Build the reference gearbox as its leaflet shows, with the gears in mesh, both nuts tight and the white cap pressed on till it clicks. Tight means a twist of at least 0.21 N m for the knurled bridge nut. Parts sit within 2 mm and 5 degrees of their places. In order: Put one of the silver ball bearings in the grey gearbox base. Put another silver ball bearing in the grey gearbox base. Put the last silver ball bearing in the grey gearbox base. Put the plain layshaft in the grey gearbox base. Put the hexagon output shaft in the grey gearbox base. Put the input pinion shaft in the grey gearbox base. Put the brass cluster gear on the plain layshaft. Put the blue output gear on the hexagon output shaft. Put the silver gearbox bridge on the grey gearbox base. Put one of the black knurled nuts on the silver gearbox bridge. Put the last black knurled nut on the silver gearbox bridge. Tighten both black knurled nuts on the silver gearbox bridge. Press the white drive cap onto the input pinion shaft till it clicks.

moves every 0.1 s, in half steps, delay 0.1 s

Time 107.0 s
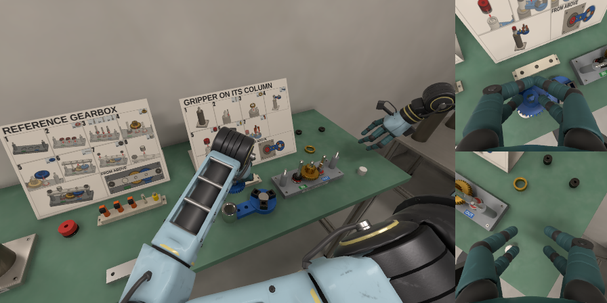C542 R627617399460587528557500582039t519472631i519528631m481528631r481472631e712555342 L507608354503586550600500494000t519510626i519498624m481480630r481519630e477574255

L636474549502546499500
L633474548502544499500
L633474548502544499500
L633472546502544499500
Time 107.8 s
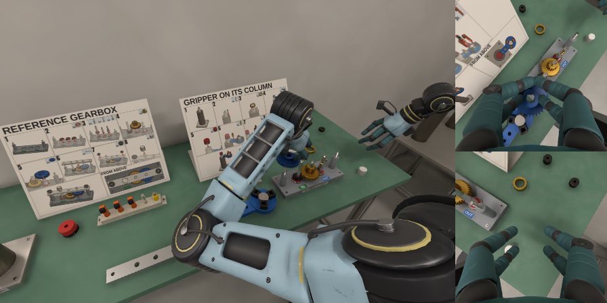C542 R627617399460587528557500582039t519472631i519528631m481528631r481472631e712555342 L551601370526586543585500447000t519510626i519498624m481480630r481519630e490589294

L633490548502544499500e579494595
L631500547501544497500e581492584
L621518544501544497500e576496566
L605536538501542497500
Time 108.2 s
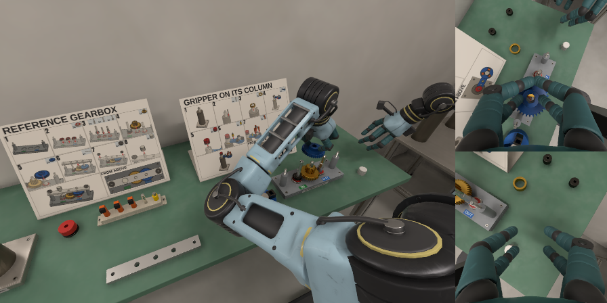C542 R627617399460587528557500582039t519472631i519528631m481528631r481472631e712555342 L573600378536587535569500428000t519510626i519498624m481480630r481519630e503588310

L575548526501538497500
L543550515501534497500
L517538506
hold
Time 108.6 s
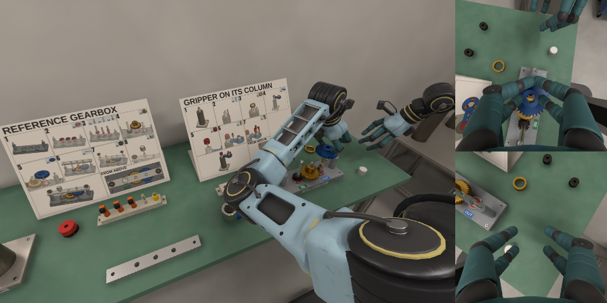C542 R627617399460587528557500582039t519472631i519528631m481528631r481472631e712555342 L585607382543587526552500414000t519510626i519498624m481480630r481519630e513588317

L499508498502504499500
hold
hold
hold
hold
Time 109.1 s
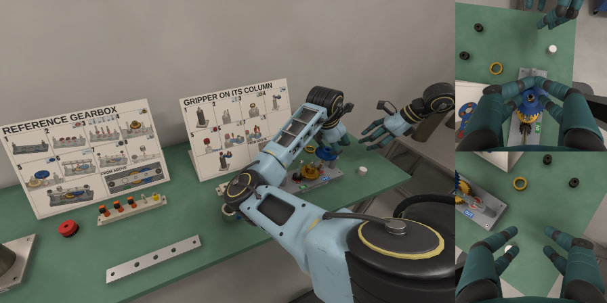C542 R627617399460587528557500582039t519472631i519528631m481528631r481472631e712555342 L586609383544586525549500413000t519510626i519498624m481480630r481519630e513589317

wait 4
L497498497
L494498496
hold
hold
hold
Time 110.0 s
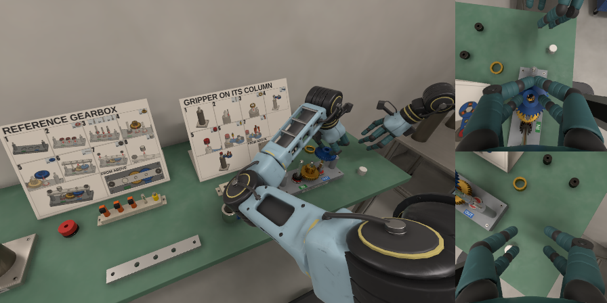C542 R627617399460587528557500582039t519472631i519528631m481528631r481472631e712555342 L585609382544586525549500413000t519510626i519498624m481480630r481519630e512589316

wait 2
L499500498
L499506498
L499516498
L499526498
L499534498
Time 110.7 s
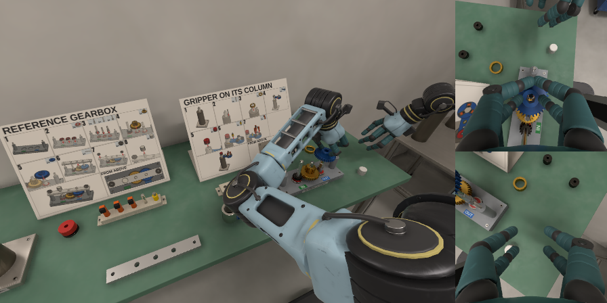C542 R627617399460587528557500582039t519472631i519528631m481528631r481472631e712555342 L585611383544586525549500413000t519510626i519498624m481480630r481519630e512589316

L499540498
L499542498
L499538498
L500526496
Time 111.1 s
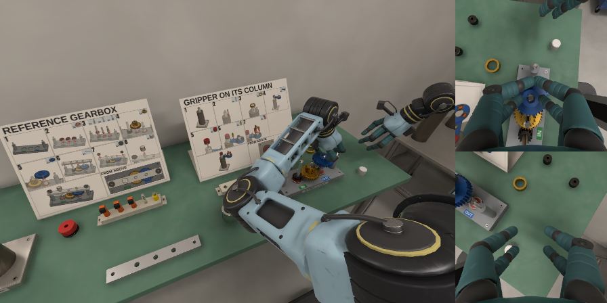C542 R627617399460587528557500582039t519472631i519528631m481528631r481472631e712555342 L585617383544586525549500413000t519510626i519498624m481480630r481519630e512591314

hold
L499504496
hold
hold
L499504498
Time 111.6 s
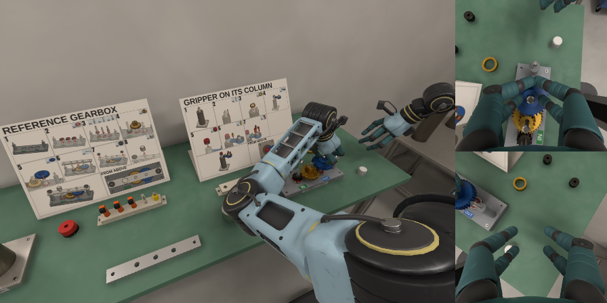C542 R627617399460587528557500582039t519472631i519528631m481528631r481472631e712555342 L585620383544586525549500413000t519510626i519498624m481480630r481519630e512593313

L499510498
L499516498
L499516498
L499512496
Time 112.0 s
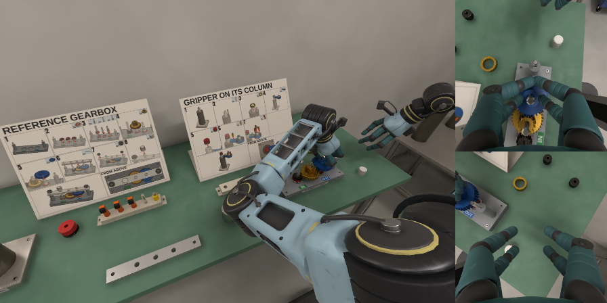C542 R627617399460587528557500582039t519472631i519528631m481528631r481472631e712555342 L585622383544586525549500413000t519510626i519498624m481480630r481519630e512593313

hold
hold
hold
hold
L499500498
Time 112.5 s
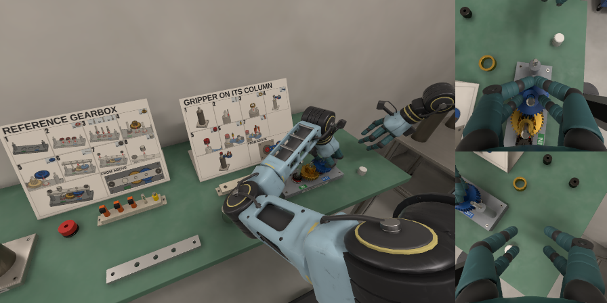C542 R627617399460587528557500582039t519472631i519528631m481528631r481472631e712555342 L585623383544586525549500413000t519510626i519498624m481480630r481519630e512594313

Lt500499500i500501500m500521492r500480492
Lt500508503i500489504m500508497r500493497
Lt500515504i500478506m500496500r500505500
L499496496t500515504i500477506m500494501r500507501
L499492496m500493501r500507501
Lr500505501
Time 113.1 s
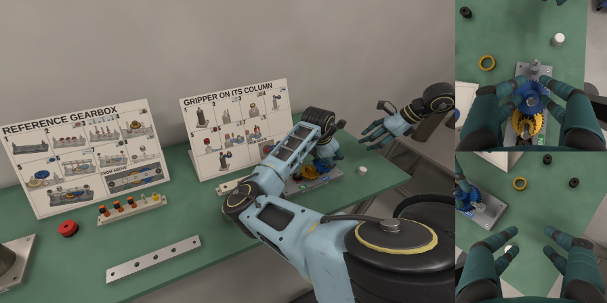C542 R627617399460587528557500582039t519472631i519528631m481528631r481472631e712555342 L585623383544586525549500413024t519522630i519482629m481477630r481523630e512594313

L497494499m500498500r500502500
hold
Lm500501500r500499500
hold
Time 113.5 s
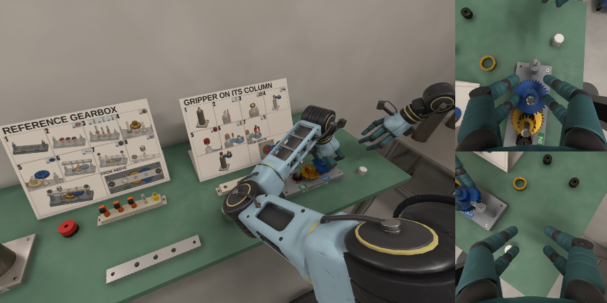C542 R627617399460587528557500582039t519472631i519528631m481528631r481472631e712555342 L585622383544586525549500413036t519526631i519474631m481473631r481527631e512593313

hold
L499474496499496498500e503500503
L496450495499490498500t500506500i500494500m500494500r500506500
L480432493495478498500t500510500i500490500m500491500r500510500
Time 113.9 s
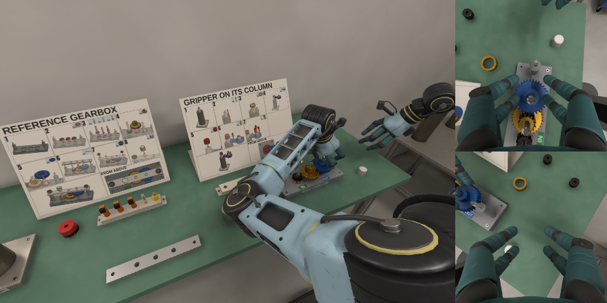C542 R627617399460587528557500582039t519472631i519528631m481528631r481472631e712555342 L585620383544586525550500413037t519526631i519474631m481473631r481526631e512593313

L459428488492466497500m500491500
L436440485490458496500
L421456480489454494500
L411472477489452494500
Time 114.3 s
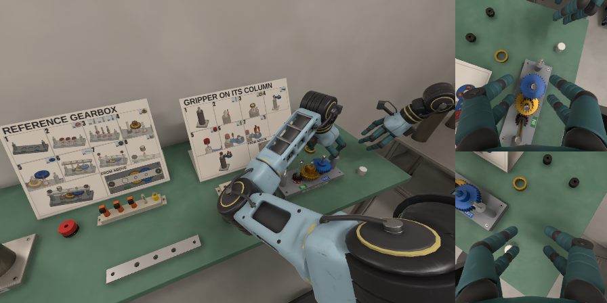C542 R627617399460587528557500582039t519472631i519528631m481528631r481472631e712555342 L578610381541587530565495424055t519536631i519465631m481465631r481535631e509591313

L406482475487452494500e457506457
L403490474487452494500
L403494474487452494500
L403500472487450494500
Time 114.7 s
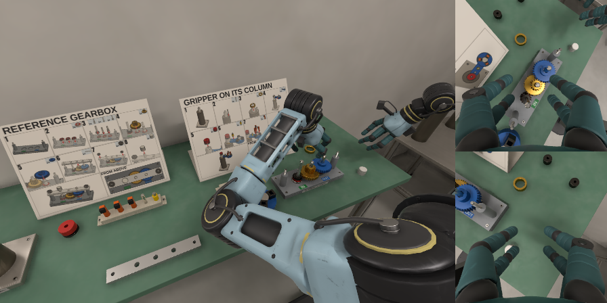C542 R627617399460587528557500582039t519472631i519528631m481528631r481472631e712555342 L565607378536587534581489442056t519536631i519464631m481464631r481536631e502592306

L402504470487450494500
L404506470487452494500
L406508469487452494500
L407508466487452494500e470500445
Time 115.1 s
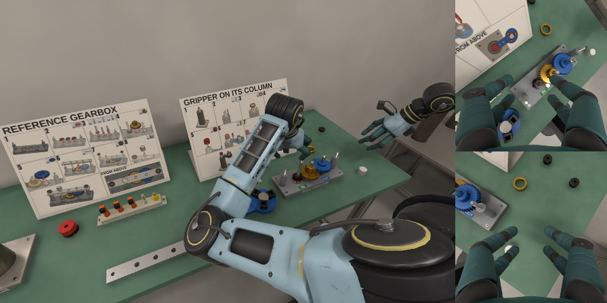C542 R627617399460587528557500582039t519472631i519528631m481528631r481472631e712555342 L548607374529588537594482470056t519536631i519464631m481464631r481536631e495592297

L406508464487452494500e471500445
L407508462488452496500
L409508461488452496500
L411508460488452496500
